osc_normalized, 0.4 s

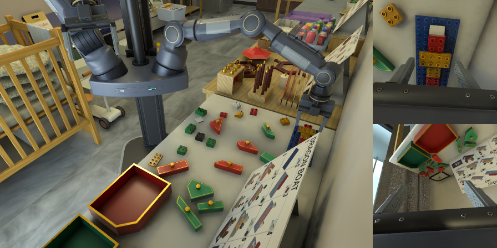R 494 -51 437, 63 12 -77, -19 98 0, 110. L 461 678 76, 0 0 -100, 57 83 0, 76. Base. Camera 1154 158 692, -78 4 -63, 8 100 -3

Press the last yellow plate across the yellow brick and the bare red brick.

[0.000, 0.000, 0.000, 0.000, 0.000, 0.000, -1.00, 0.029, -0.355, 0.204, 0.002, -0.001, -0.244, -0.29, 0.000, 0.000, 0.000]
